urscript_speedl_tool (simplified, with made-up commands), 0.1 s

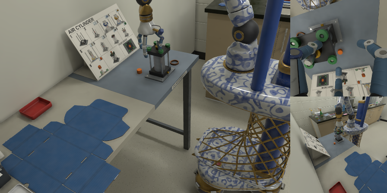R -36 592 1128, 1 100 0, -98 1 -22, 91, tips 0 -50 147, 47 27 147, -48 28 147. Base. Camera 1580, -6 61 79, 100 10 0

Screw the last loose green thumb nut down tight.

speedl(in_tool([0.006, -0.020, -0.083, -0.02, 0.01, -0.44]), a=5)
rq_move(117)
set_thumb([0.000, 0.016, -0.001])
set_index([-0.031, -0.020, 0.000])
set_middle([0.033, -0.019, 0.000])
set_base([0.000, 0.000, 0.00])
